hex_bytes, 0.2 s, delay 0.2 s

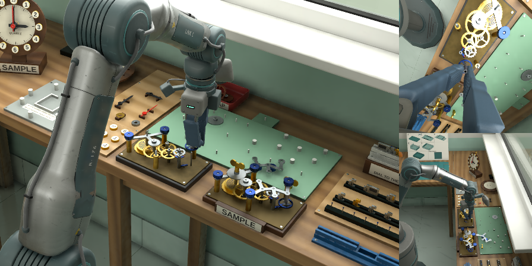R 36 861 1231, 0 100 0, 31 0 95, 6. Base. Camera 934, 3 56 83, 100 -5 0

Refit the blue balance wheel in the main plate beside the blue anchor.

8007FF830800800800F5F800800800
